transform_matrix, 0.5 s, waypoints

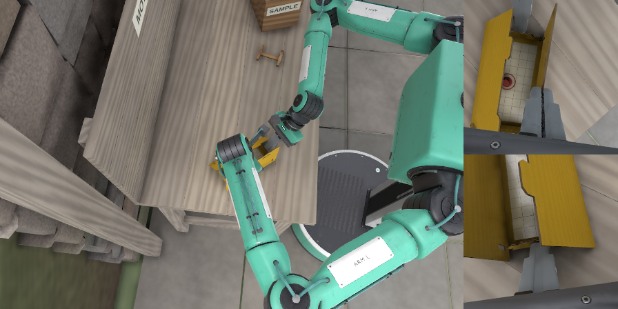R 480 74 33, 38 45 -81, 77 -64 1, 0. L 513 181 128, -24 -25 -94, -77 64 3, 1. Base. Camera 491 543 1154, 8 -34 -94, -96 -29 2
right matrix: 0.512 0.770 0.380 0.480 0.625 -0.638 0.451 0.074 0.589 0.006 -0.808 0.033; gripper: 0.000
left matrix: -0.593 -0.770 -0.236 0.513 -0.730 0.638 -0.246 0.181 0.340 0.026 -0.940 0.128; gripper: 0.001
base: 0.000 0.000 0.000

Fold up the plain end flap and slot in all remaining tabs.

left matrix: -0.567 -0.765 -0.305 0.522 -0.750 0.633 -0.193 0.175 0.341 0.119 -0.932 0.124; gripper: 0.000
